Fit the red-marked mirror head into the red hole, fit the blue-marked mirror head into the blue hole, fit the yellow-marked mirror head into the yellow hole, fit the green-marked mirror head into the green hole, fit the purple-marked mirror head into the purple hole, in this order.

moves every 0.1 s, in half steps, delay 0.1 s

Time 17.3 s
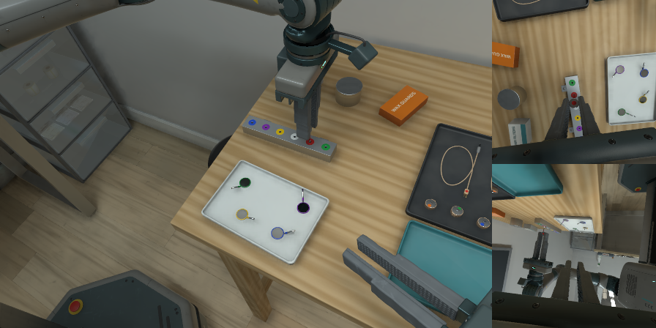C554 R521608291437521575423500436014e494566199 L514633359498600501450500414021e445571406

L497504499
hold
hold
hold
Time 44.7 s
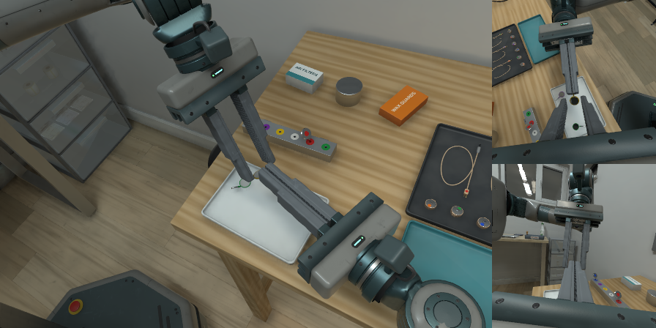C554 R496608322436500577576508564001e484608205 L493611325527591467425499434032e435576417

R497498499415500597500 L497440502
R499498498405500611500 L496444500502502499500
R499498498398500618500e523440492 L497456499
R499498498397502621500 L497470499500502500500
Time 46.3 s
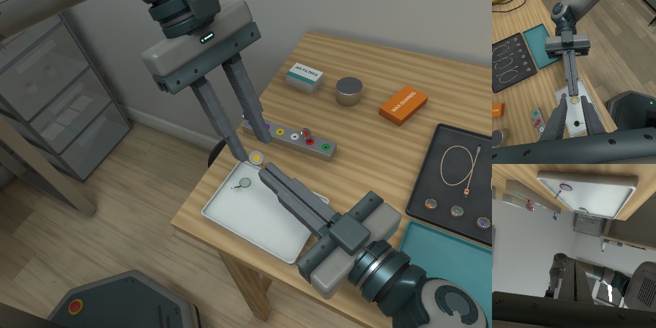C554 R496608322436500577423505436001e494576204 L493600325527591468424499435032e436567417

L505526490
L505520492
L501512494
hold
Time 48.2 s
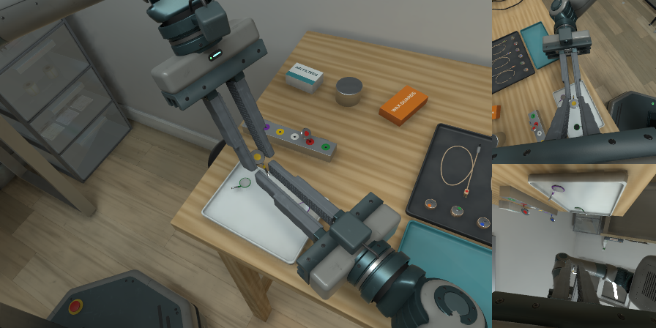C554 R496608322436500577423500436013e494575205 L494604323527591468424499435021e437570415

R518498476 L500498519
R540498448 L503498546
R560498423499500498500 L506500577501498502500
R579498404495500496500 L512508607505492508500
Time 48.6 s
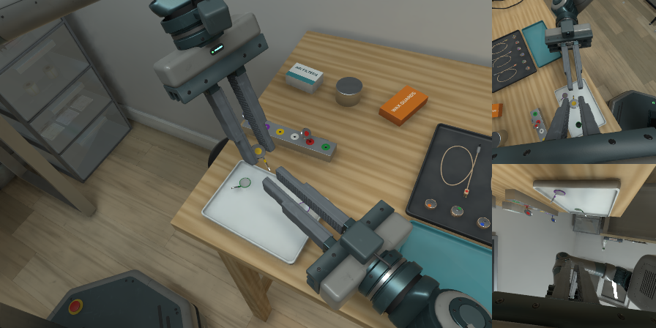C554 R499608317436500577423500436013e494575203 L495604327527591468424499436021e436570417

R587496394491498494500e501484494 L515520626512484519500
R588498393488498489500e503478501 L515538635519476526500
R585498395484498486500e503472505 L516556640525470531500
R568498413483500485500e506472506 L513570632529468534500
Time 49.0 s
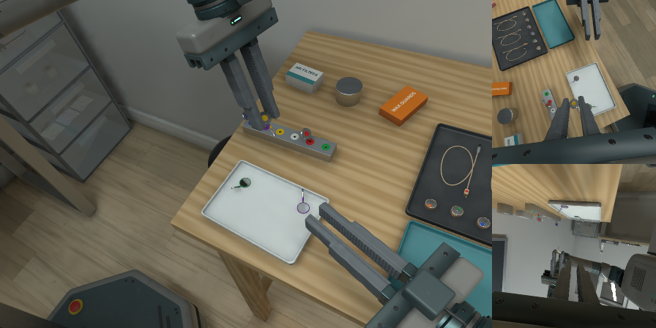C554 R513608301436505577423500436013e494573200 L498608347520595475429496429021e430570423

R548496438480500484500 L512578618532466534500
R527498464484500486500 L508582590531468530500
R511496484488500489500 L505582559528472525500
L501576531521480515500
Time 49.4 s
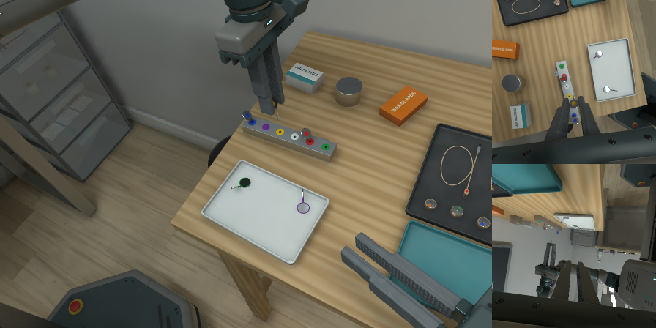C554 R521608292437517576423500436013e494568199 L500620364505600492444496417021e430570422

R498498497495500496500 L499564513513488509500
L498544504
L498526501
L498512501
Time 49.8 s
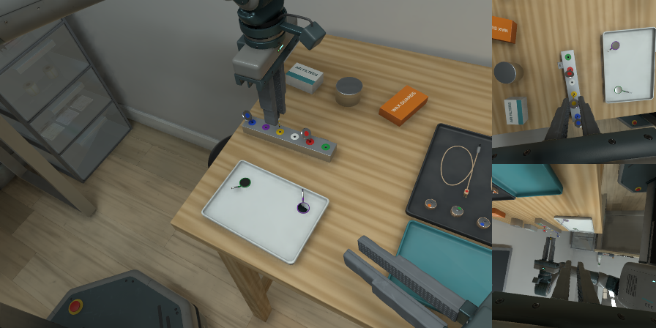C554 R521608291438521575423500436013e494566199 L500630367500600499450500414021e433573419

hold
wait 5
R497498502
hold
hold
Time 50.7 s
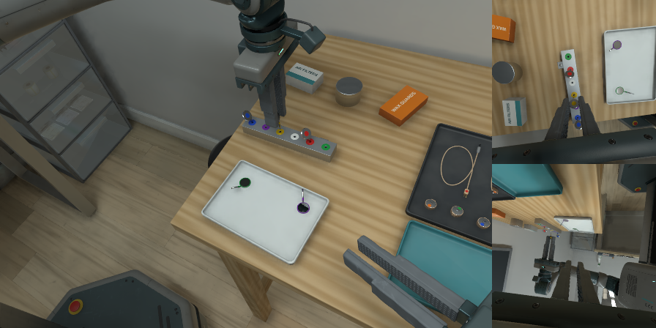C554 R521608291437521575423500436013e494565199 L500631367500600499450500414021e433574419

L497498499
L496498498
hold
L498500497
L498506497
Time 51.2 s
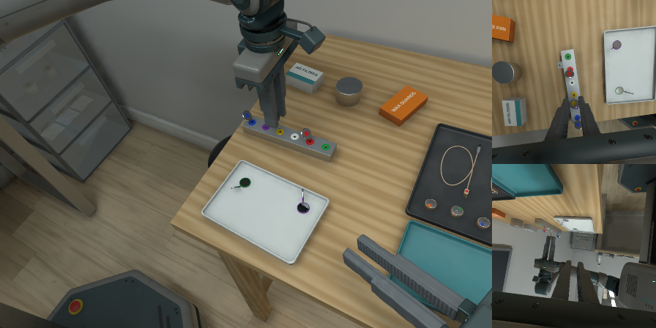C554 R521608291437521575423500436013e494565199 L500631367500600499450500414021e433574419

L499512498
L497514499
L498512501
L497508499
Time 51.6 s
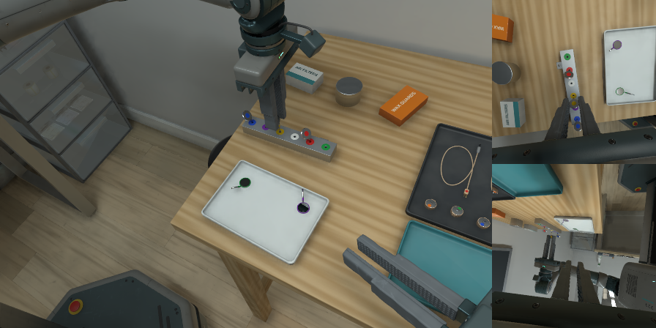C554 R521608291437521575423500436013e494565199 L500633366500600499450500414021e433575419

hold
hold
hold
hold
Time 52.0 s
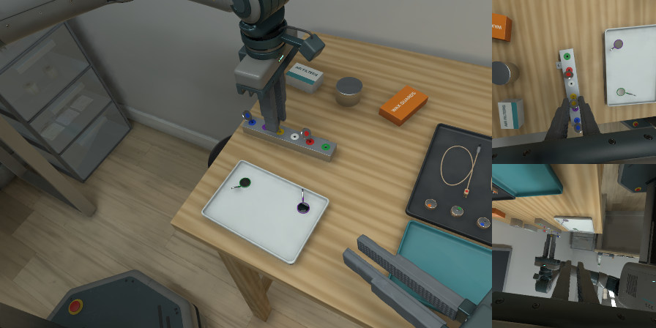C554 R521608291437521575423500436013e494565199 L500634366500600499450500414021e433575419

L498504501
L498510501
L498514501
L497514499
L497510499
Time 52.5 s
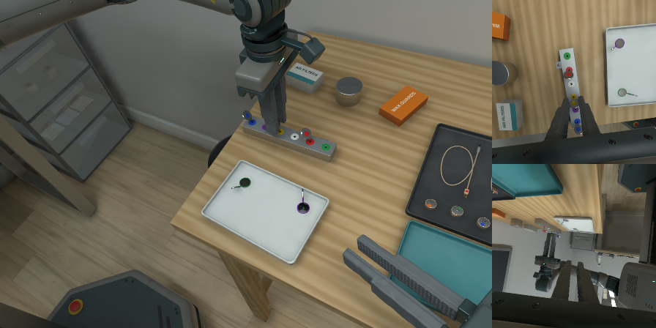C554 R521608291437521575423500436013e494565199 L500636366500600499450500414021e433576419

L497504499500500500514
L497500499500500500507
hold
hold
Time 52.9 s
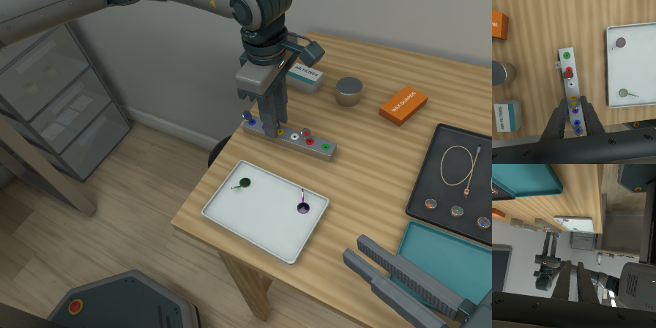C554 R521608291437521575423500436013e494565199 L500637366500600499450500414028e433577419

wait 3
L498490501
L498480501
L498464501
L497452499502502499500
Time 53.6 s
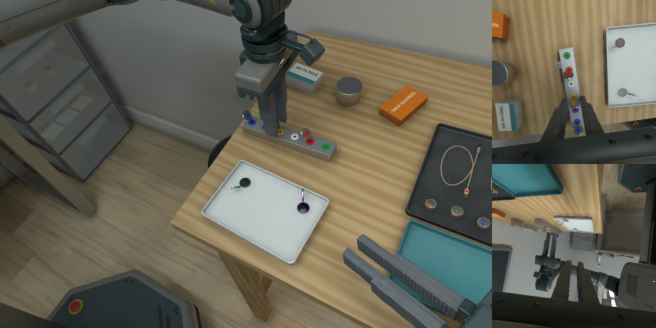C554 R521608291437521575423500436013e494565199 L500635366500600499450500414028e433576419

L495452496502510499500
L491460489500522500500
L484474475500552500500
L474486460500582500500
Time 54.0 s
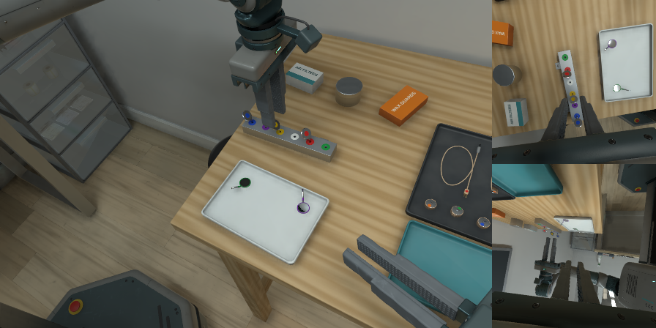C554 R521608291437521575423500436013e494565199 L499629366501600500444500417028e433573419

L466494448500610500500
L462498441500624500500
L460500438501630502500
L458502439501632502500
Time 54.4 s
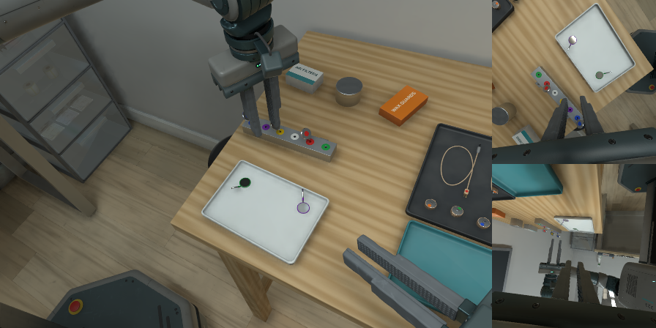C554 R521608291437521575423500436013e494566199 L495628358501600500408500460028e434572418

L458512439501634502500
L458522439500632500500e515508483
L458536439500630500500e518510479
L463542443498620501500e516516480
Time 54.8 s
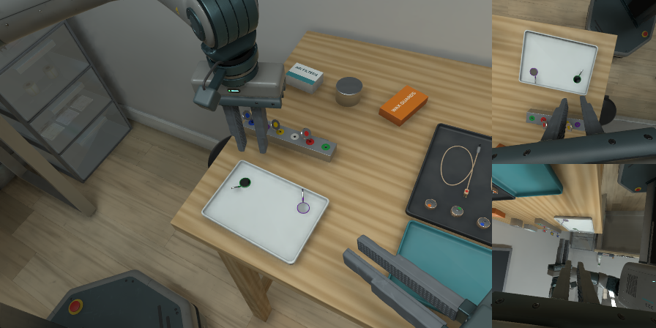C554 R521608291437521575423500436013e494566199 L488630348500600500405500531028e437572416

L469536456498596501500
L479526471498566501500
L488514484500536500500
hold
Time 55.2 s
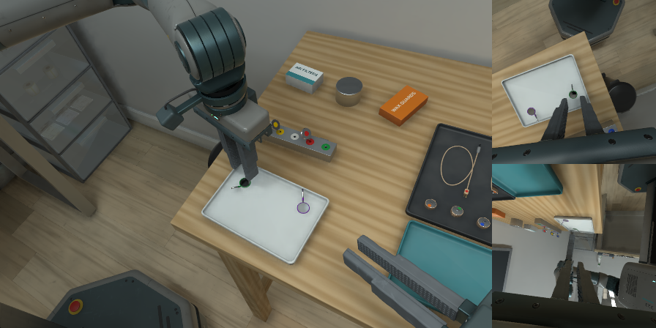C554 R521608291437521575423500436013e494566199 L484636342500600500432500573028e439574413

hold
hold
hold
L497508499
L497516499500498500500
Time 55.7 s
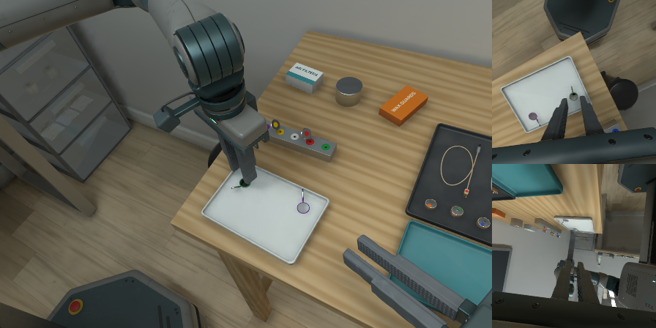C554 R521608291437521575423500436013e494566199 L484636341500600500435500576028e439575413

L497530499
L500536500500496500500
L500534500
L500524500
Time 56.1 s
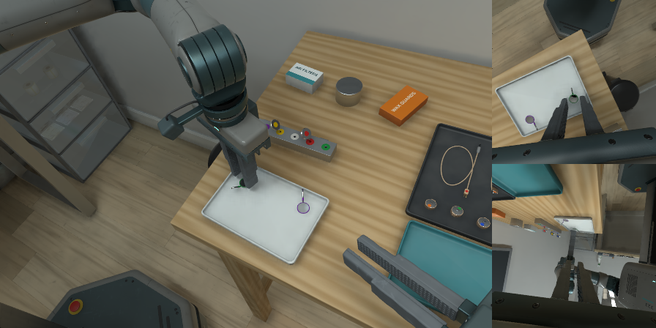C554 R521608291437521575423500436013e494566199 L484641341500600500434500575028e439577413

L497514499
hold
hold
L498500501
